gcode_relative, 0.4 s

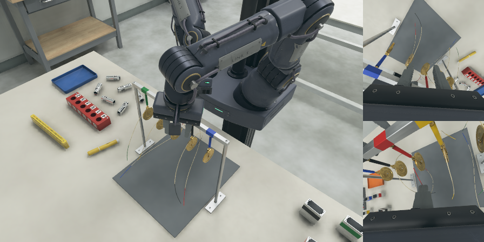R 399 102 1076, 48 33 -81, -8 -91 -41, 0. L 510 150 1136, -10 -16 -98, 54 -84 8, 42. Base. Camera 845 476 1654, -51 -47 -72, -68 73 0

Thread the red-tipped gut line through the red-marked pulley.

T1 G91 G1 X1.1 Y5.0 Z-1.4 A6.7 B1.5 C-10.3 S0.0
